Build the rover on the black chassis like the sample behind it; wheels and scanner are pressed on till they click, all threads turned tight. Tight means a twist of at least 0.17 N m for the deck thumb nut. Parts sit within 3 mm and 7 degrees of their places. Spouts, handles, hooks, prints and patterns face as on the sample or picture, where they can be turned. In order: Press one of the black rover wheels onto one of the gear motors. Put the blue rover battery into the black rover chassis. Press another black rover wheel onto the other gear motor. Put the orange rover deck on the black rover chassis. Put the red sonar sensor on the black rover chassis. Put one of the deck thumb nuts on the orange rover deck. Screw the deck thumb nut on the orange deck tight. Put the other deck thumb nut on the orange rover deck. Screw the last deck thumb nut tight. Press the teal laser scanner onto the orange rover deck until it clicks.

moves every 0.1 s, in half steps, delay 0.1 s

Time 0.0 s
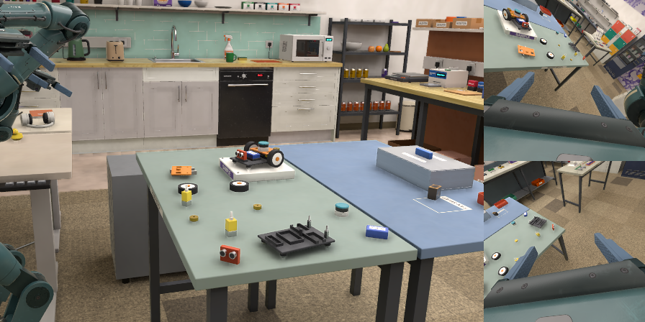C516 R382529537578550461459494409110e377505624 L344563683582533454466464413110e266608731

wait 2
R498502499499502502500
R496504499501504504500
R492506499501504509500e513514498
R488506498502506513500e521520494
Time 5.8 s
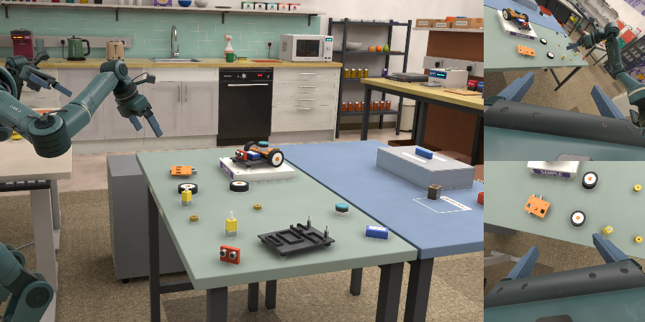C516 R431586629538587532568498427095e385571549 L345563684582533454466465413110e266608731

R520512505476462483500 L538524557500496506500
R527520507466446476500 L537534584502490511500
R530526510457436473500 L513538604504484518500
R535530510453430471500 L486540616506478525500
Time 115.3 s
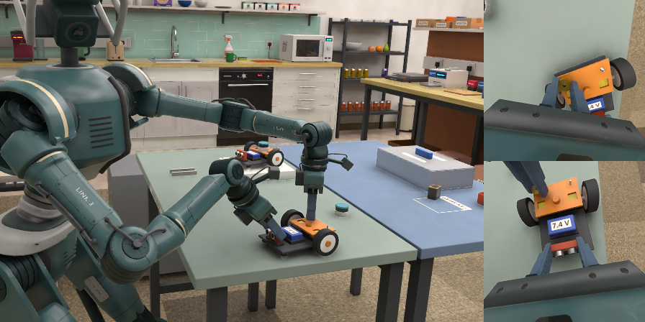C516 R523625532555578530547500412045e451603457 L546623556500600500469500405024e494567611

L499500502500610500500
L500500500500612500500
L500500500500610500500
L500500500500610500500
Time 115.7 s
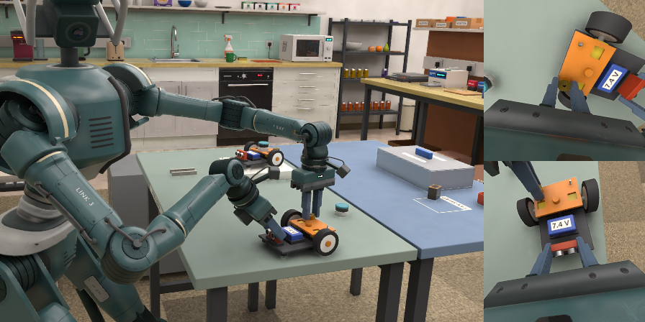C516 R523625532555578530547500412045e451603457 L546623557500600500409500459024e494566611

L500500500500610500500
L500500500500610500500
L500500500500612500500
L500500500500610500500
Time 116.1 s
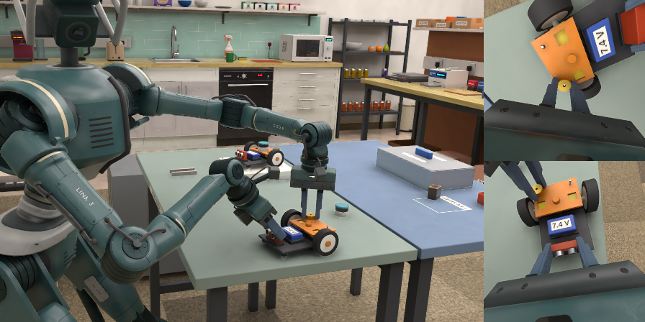C516 R523625532555578530547500412045e451603457 L546623556500600500408500539024e495565611

L500500500500610500500
L499500502500610500500
L499500502500612500500
L499500502500610500500
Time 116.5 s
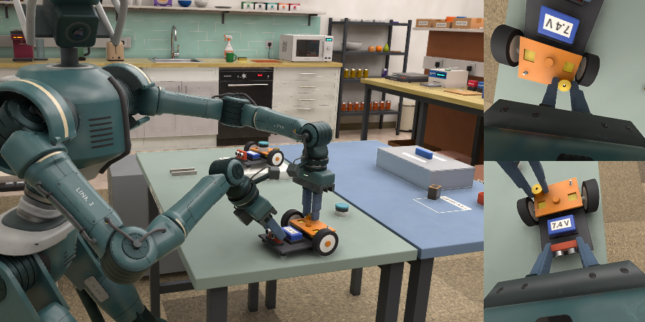C516 R522625532555578530547501412045e451603457 L546623557500600500465500593025e495564611

L500500500500600500500
L500500500500582500500
L500500500500548500500
hold
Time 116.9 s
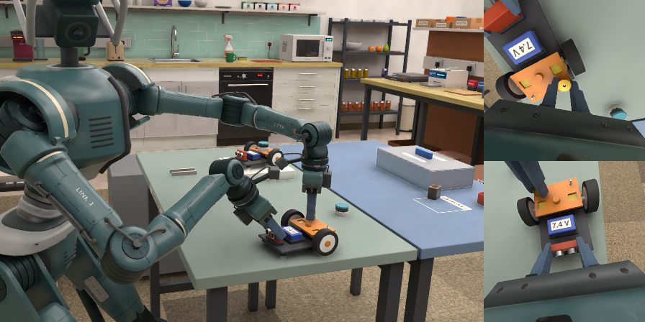C516 R522625532555578530547501412045e451603457 L546623557500600499529500596024e495563611

hold
hold
L500500500501530498500
L500500500501554498500
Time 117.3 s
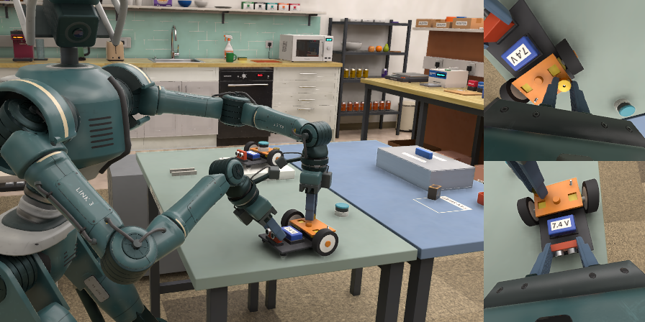C516 R522625532555578530547501412045e451603457 L546623557500600499534500594024e495563611

L500500500502542501500
L500500500502518501500
hold
L500500500500502500500
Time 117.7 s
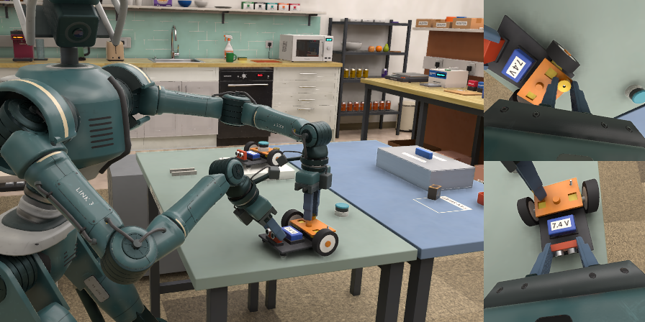C516 R523625532555578530547501412045e451603457 L546623557500600500555500583024e495563611

hold
L500500500500502500510
L500500500500502500507
hold
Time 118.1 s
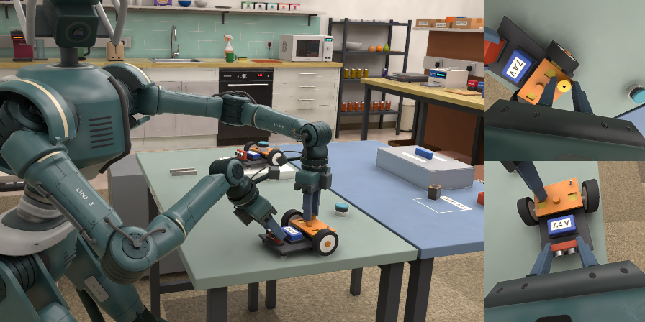C516 R523625532555578530547500412045e451603457 L546623557501600500556500583031e495563611

hold
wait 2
L497482501500498500500
L493464508500494500500
L480452527500478500500
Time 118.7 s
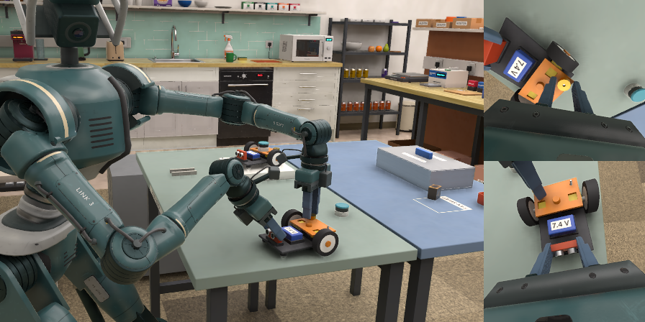C516 R523625532555578530547500412045e451603457 L546619557501600500554500584031e495561612

L466452550500458500509
L450464574500438500500
L436484588499426502500
L431500597499420502500
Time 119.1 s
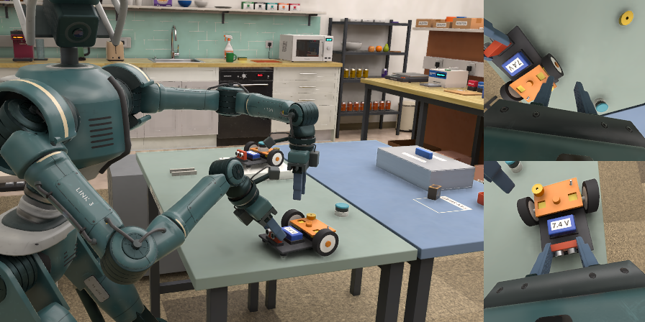C516 R523626532555578530547500412045e451603457 L536612572501600500515500599040e488559630

L431512597499418502500
L432524595499420502500
L433534591499424502500
L442542577499434502500
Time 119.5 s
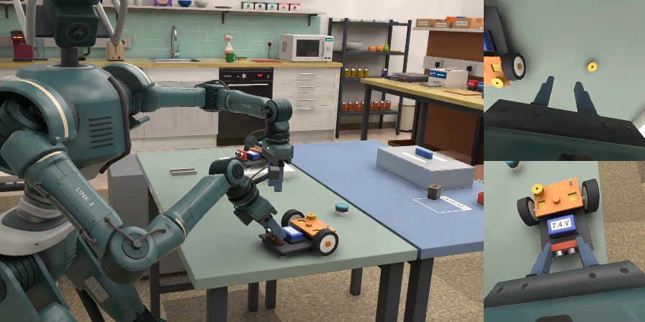C516 R523625532555578530547500412045e451603457 L521616592501600500457501590040e472560649

L456548561501448503500
L474546538502468501500
L487540519500484500500
L494524506500494500500
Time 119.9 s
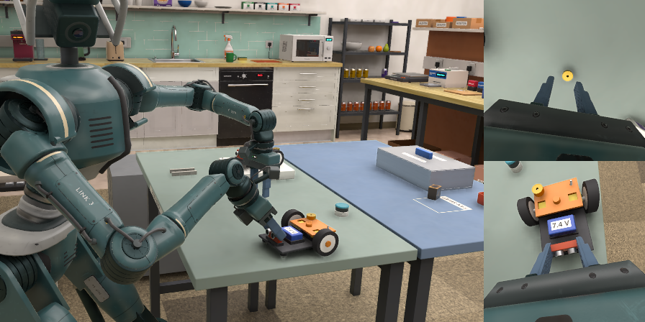C516 R523625532555578530547500412045e451603457 L515625601500600500435500576040e464561656

hold
L500500500
hold
L500502500
L497514501
L497528503499500502500
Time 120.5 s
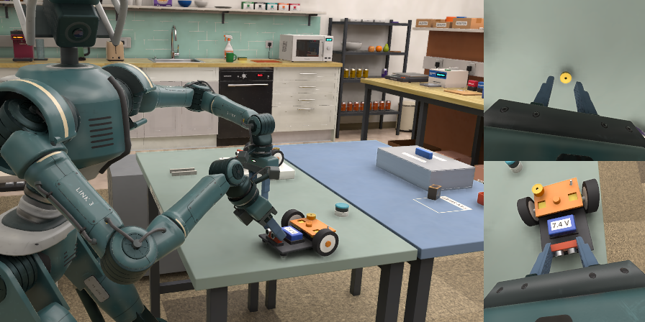C516 R523625532555578530547500412045e451603457 L514627602500600500434500575040e463561656

L497534501
L500532500
L500520500
hold
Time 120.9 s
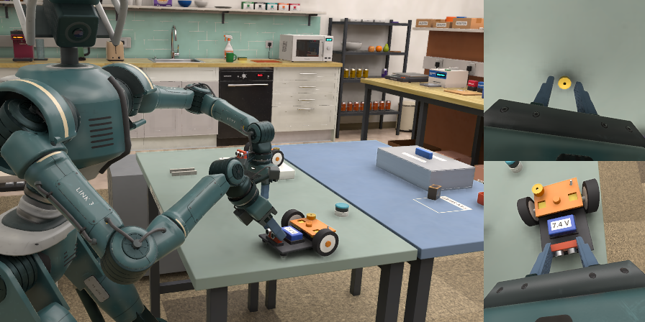C516 R523625532555578530547500412045e451603457 L514634602499600500434500575040e464563655

hold
L498500499500500500479
hold
L500500500
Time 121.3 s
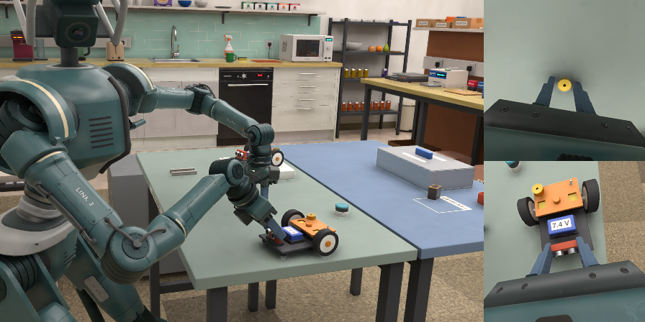C516 R523625532555578530547500412045e451603457 L514634602499600500434500575028e464563655

hold
hold
hold
L501482496500496500495
L504462493500486500500
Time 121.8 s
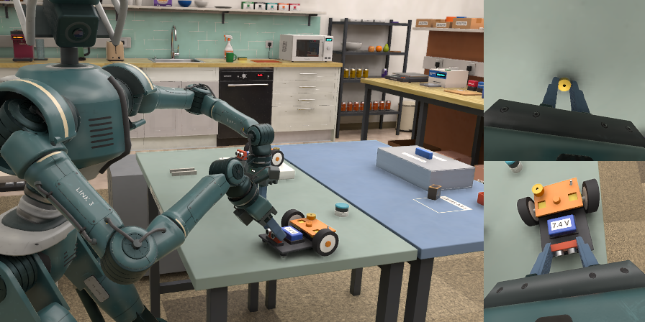C516 R523626532555578530547500412045e451603457 L514633602499600500433500575023e464563655

L512448483500464500500
L521446469500442500500
L529450459502422501500e539488473
L531456453502410501500
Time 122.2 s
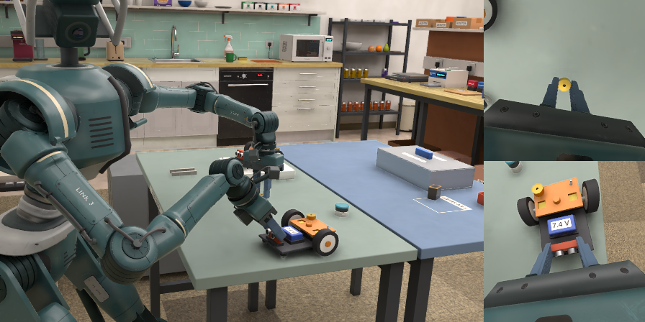C516 R523626532555578530547500412045e451603457 L518622596499600500409500542023e469561652

L531462451501406498500
L532470450501406498500
L534474448500404500500
L534476450500404500500
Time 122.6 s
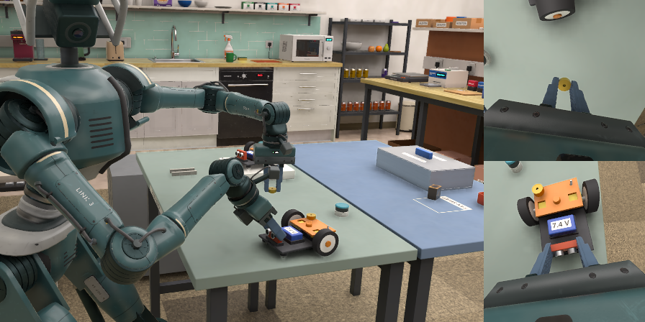C516 R523625532555578530547500412045e451603457 L525615585500600500404500473023e478561643

L534478450501404498500
L532482450501404498500
L532486450500404500500
L534486450500404500500
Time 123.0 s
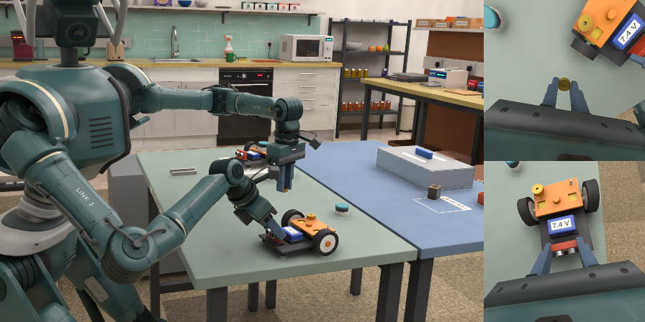C516 R523625532555578530547500412045e451603457 L532611574500600500445500417023e486561633

L534486450501404498500
L531490451501406498500
L532492450500404500500e524494447
L534494450500404500500e523492444
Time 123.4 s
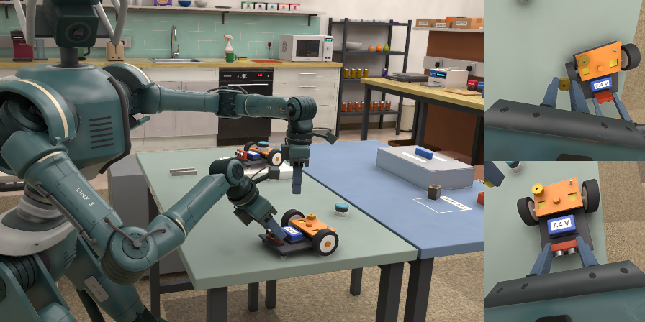C516 R523625532555578530547500412045e451603457 L539608563500600500513500401023e492561621

L534496450501404498500
L532498450501404498500
L532500450499404497500
L534504450499404497500
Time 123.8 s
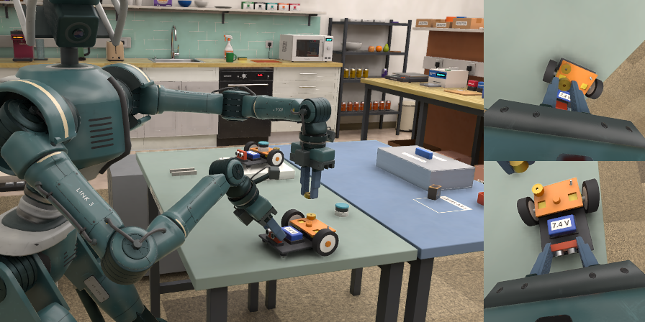C516 R523625532555578530547500412045e451603457 L546608552500600500575500434023e496560608

L534508450500404500500
L534514450500406500500
L531522453501414498500
L526528460501424498500
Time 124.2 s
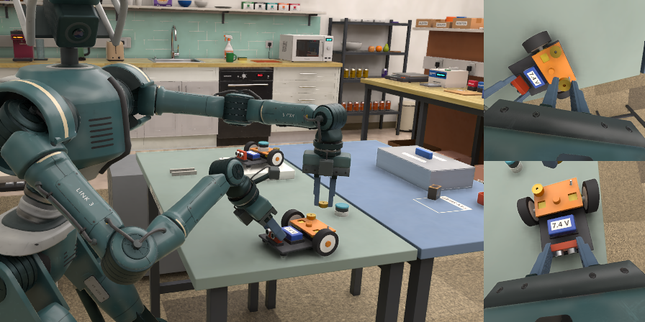C516 R523625532555578530547500412045e451603457 L553611542500600500600500497023e498560592

L518534472499446497500
L509534486498470499500
L504522495
L501506498500498500500
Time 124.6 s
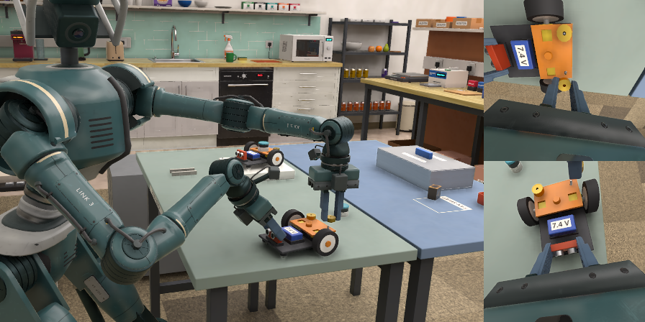C516 R523626532555578530547500412045e451603457 L556617538500600500597500524023e497563585

hold
hold
L498504512
L495510521
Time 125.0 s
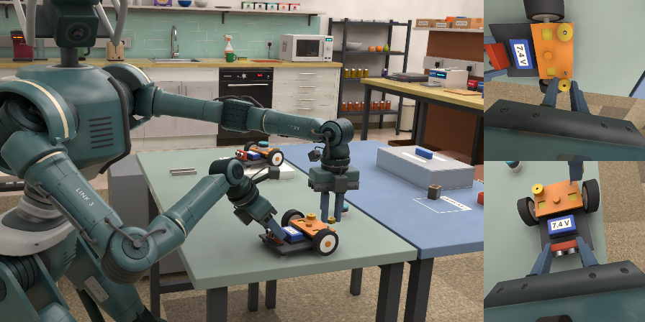C516 R523625532555578530547500412045e451603457 L555618538501600500597499524023e497563586

L494514517
L498514506
R500500500 L500516500
L500516500
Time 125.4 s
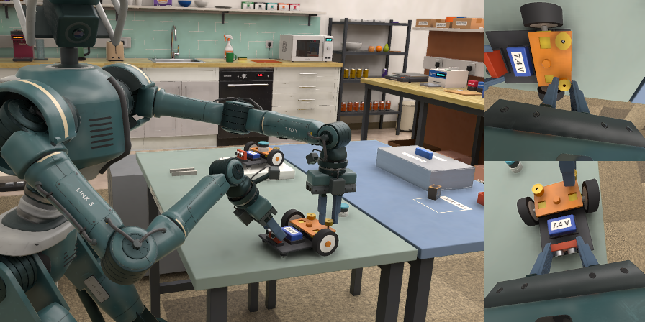C516 R523625532555578530547500412045e451603457 L555621541500600500597500524023e497565589

L500510500
hold
hold
L500502500500534500500
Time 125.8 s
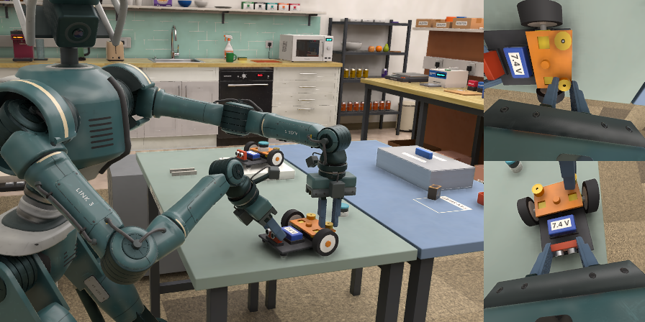C516 R523625532555578530547500412045e451603457 L555622541501600500597499524023e497565589

L500502500500570500500
L500502500500596500500
L500502500502610501500
L500502500502618501500
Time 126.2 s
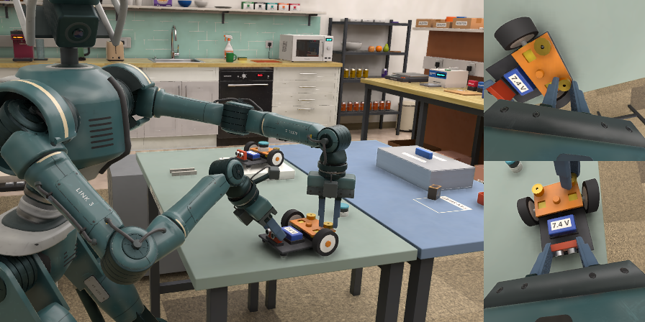C516 R523626532555578530547500412045e451603457 L555622541501600500591500459023e497565589

L500502500500620500500
L500502500500620500500
L500502500502618501500
L500502500502618501500
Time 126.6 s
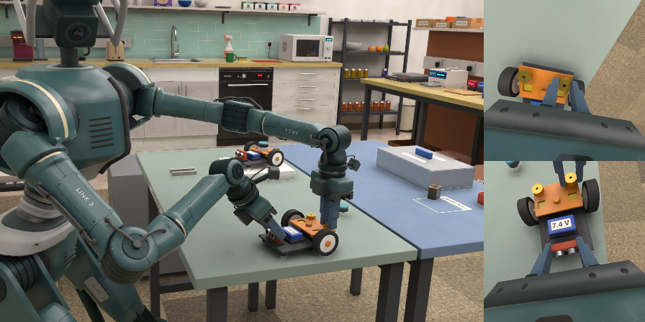C516 R523626532555578530547500412045e451603457 L555622541500600500526500404023e497564589

L500502500500620500500
L500502500502620501500
L500502500502618501500
L500502500500618500500
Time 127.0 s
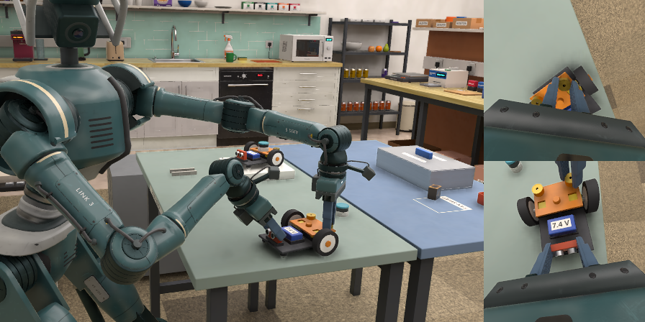C516 R523625532555578530547500412045e451603457 L555622540500600500442500419023e497563588

L500502500500620500500
L499502502500620500500
L499500502500618500500
L500500500500618500500
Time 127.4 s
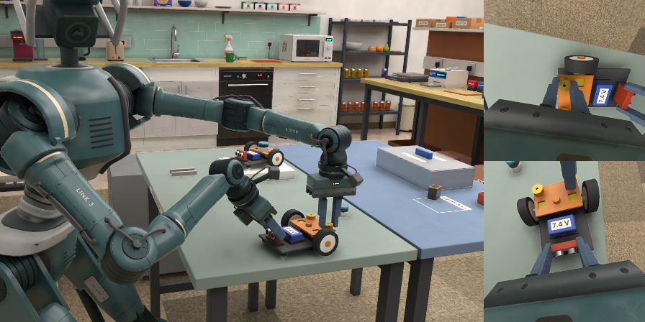C516 R523626532555578530547500412045e451603457 L555622540500600500400500494023e497562589

L500500500500620500500
L500500500501620498500
L500500500500620500500
L500500500500620500500
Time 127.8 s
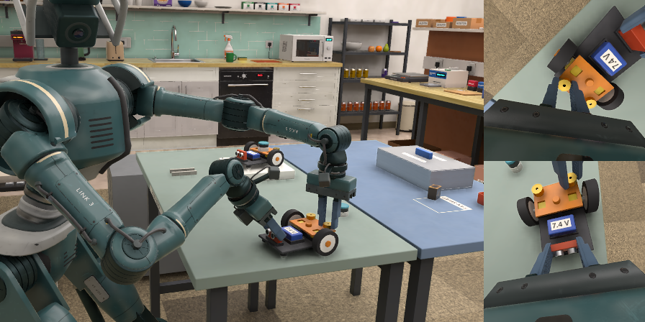C516 R523626532555578530547500412045e451603457 L555622541500600500432500574023e497562589

L500500500500618500500
L500500500500618500500
L500500500500618500500
L500500500500606500500
